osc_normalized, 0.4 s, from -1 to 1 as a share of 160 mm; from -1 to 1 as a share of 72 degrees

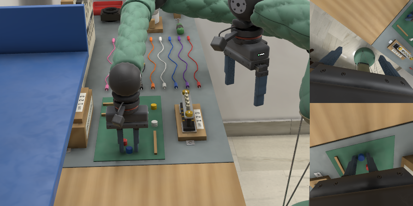R 822 -30 16, 0 0 -100, 92 -39 0, 29. L 631 226 265, 0 0 -100, 0 -100 0, 110. Camera 1232 1108 790, -35 -81 -47, -91 41 -2

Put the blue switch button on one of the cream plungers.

[-0.005, 0.001, -0.007, 0.000, 0.000, 0.000, 0.81, 0.000, 0.001, 0.000, 0.000, 0.000, 0.000, -1.00]
